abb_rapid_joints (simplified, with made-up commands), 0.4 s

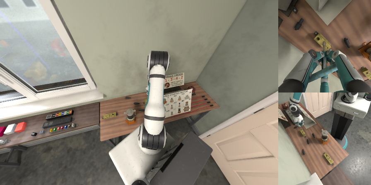R joints 46 45 102 -1 32 -102, 430 -393 188, 0 -2 -100, 55 84 -2, 2, tips 0 -9 146, 9 -2 146, 5 8 146, -6 7 146, -8 -2 146. Torso joints 866. Base. Camera 1 134 1008, 49 -42 -77, -65 -76 0
MoveAbsJ [46.4,44.9,101.5,-1.5,32.4,-102.1], v10, fine, tool0;
g_MoveTo 1.9;
Set_thumb [0.0,-9.0,146.0];
Set_index [9.0,-1.7,145.9];
Set_middle [4.9,7.6,146.4];
Set_ring [-5.6,6.8,146.2];
Set_little [-8.4,-2.3,146.3];
Set_torso [865.6];
Set_base [0.0,0.0,0.0];

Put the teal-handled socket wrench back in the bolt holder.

MoveAbsJ [47.8,50.9,94.8,-2.1,33.1,-119.6], v150, fine, tool0;
g_MoveTo 20.7;
Set_thumb [-1.0,8.1,134.9];
Set_index [-16.0,5.3,126.9];
Set_middle [-13.9,-19.9,119.3];
Set_ring [14.9,-17.4,120.2];
Set_little [16.8,9.7,125.3];
Set_base [0.1,-0.1,0.0];
